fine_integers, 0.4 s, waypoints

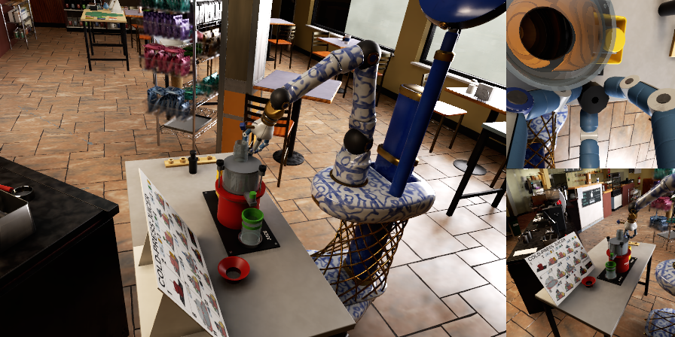R 469 -105 273, 24 -32 -92, -43 -88 19, 23, tips 0 -18 146, 19 12 147, -17 8 146. Base. Camera 925 1011 878, -34 -80 -50, -94 34 9
46909,-10509,27286,27798,-5837,4413,2339,0,-1771,14573,1859,1198,14750,-1745,812,14621,0,0,0

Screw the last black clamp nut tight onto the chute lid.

47059,-10912,27413,29041,2420,5575,2917,0,-1976,14481,2233,1394,14747,-1784,1038,14539,-10,0,-3
